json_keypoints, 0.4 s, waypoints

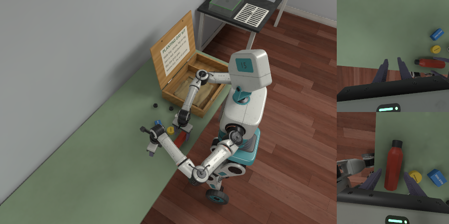R 369 146 68, 0 0 -100, 97 -23 0, 82. L 466 406 242, 15 1 -99, 1 -100 -1, 34. Base. Camera 132 1017 1621, 21 -54 -81, -93 -36 0
{"right": {"points": [368.3, 146.3, 188.4, 319.0, 157.9, 68.3, 418.1, 134.7, 68.5]}, "left": {"points": [448.5, 405.2, 360.4, 466.5, 379.0, 241.5, 466.0, 433.2, 241.9]}, "base": [0.0, 0.0, 0.000]}

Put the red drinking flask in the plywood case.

{"right": {"points": [368.2, 147.2, 147.1, 318.8, 158.9, 27.0, 418.0, 135.7, 27.2]}, "left": {"points": [448.4, 405.5, 360.3, 466.4, 379.0, 241.5, 466.0, 433.3, 241.8]}}
